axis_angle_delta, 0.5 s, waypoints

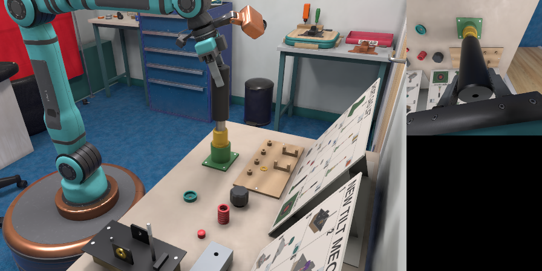R 657 -86 285, 34 -2 -94, 6 100 0, 54. Camera 781 -970 606, -18 85 -50, 98 19 -3

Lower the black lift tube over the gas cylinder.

position: -0.1 0.1 -4.5; rotation: 0.89 -0.46 -0.02 0.5; gripper: 4.4
